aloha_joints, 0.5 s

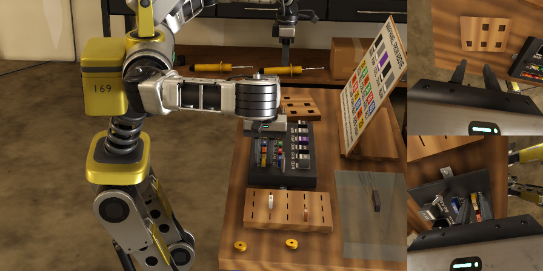R joints 103 37 -112 122 -89 72 0, 350 -116 54, 0 0 -100, -99 13 0, 22. L joints 109 60 -101 94 -81 94 -154, 460 327 167, 0 0 -100, -13 -99 0, 39. Torso joints 428. Base. Camera 159 -1653 913, 2 89 -46, 100 -2 0
[1.895, 1.042, -1.766, 1.638, -1.406, 1.646, -2.688, 0.35, 1.790, 0.646, -1.954, 2.126, -1.554, 1.263, 0.006, 0.20, 0.428, 0.000, 0.000, 0.000]

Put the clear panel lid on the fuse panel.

[1.893, 1.043, -1.766, 1.639, -1.407, 1.644, -2.688, 0.35, 1.827, 0.650, -1.950, 2.132, -1.518, 1.272, -0.002, 0.20, 0.429, 0.000, 0.000, 0.000]
